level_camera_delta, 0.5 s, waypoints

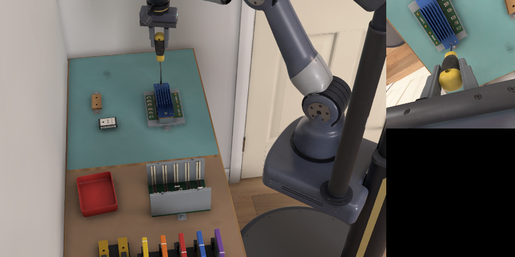R -104 1031 1477, -1 100 0, -100 -1 9, 31. Base. Camera 1245, 0 69 72, 100 0 0

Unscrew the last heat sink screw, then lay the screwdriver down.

R502503503501363500469 B500500500
